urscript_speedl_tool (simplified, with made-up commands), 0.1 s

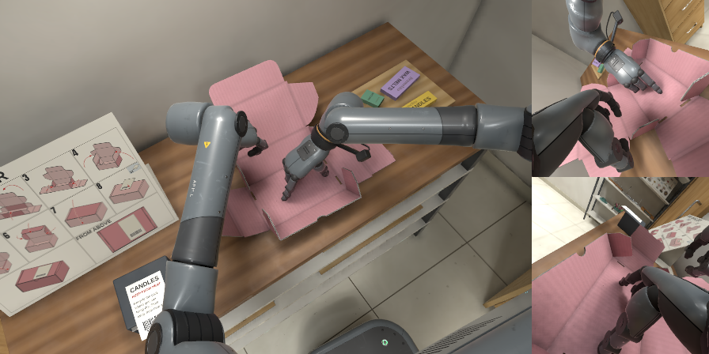R 30 844 437, 0 100 1, -90 1 -44, 71, tips 17 -13 122, 29 105 124, 6 44 75, -13 40 66. L -119 738 455, -24 96 10, -85 -16 -51, 25, tips 17 -18 107, 27 -75 109, 6 -44 75, -13 -40 67. Base. Camera 858, -7 88 48, 100 7 0

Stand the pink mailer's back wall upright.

right: speedl(in_tool([0.000, 0.000, 0.000, 0.00, 0.00, 0.00]), a=5)
right: rq_move(69)
right: set_thumb([0.000, 0.000, 0.000])
right: set_index([0.000, 0.000, 0.000])
right: set_middle([0.000, 0.000, 0.000])
right: set_ring([0.000, 0.000, 0.000])
left: speedl(in_tool([0.000, 0.000, 0.000, 0.00, 0.00, 0.00]), a=5)
left: rq_move(190)
left: set_thumb([0.000, 0.000, 0.000])
left: set_index([0.000, 0.000, 0.000])
left: set_middle([0.000, 0.000, 0.000])
left: set_ring([0.000, 0.000, 0.000])
set_base([0.000, 0.000, 0.00])
